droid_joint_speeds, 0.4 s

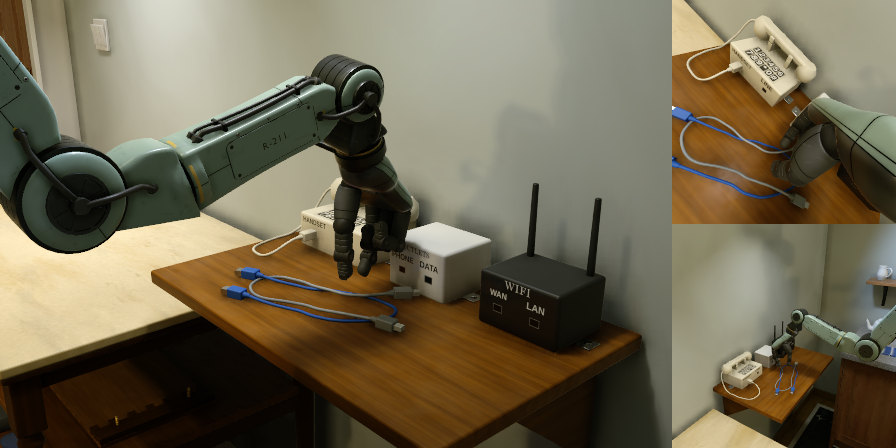R joints 13 22 86 9 -86 -15, 654 -76 54, -24 3 -97, 97 9 -24, 14, tips 19 33 148, 21 80 150, 8 52 89, -14 49 80. Torso joints 786. Camera -55 -674 424, 71 63 -32, 66 -75 -1

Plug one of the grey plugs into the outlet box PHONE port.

[-0.14, -0.05, 0.11, -0.51, -0.08, 1.22, 0.88, 0.000, 0.000, 0.000, 0.000, 0.000, 0.000, 0.000, 0.000, 0.000, 0.000, 0.000, 0.000, 0.000]
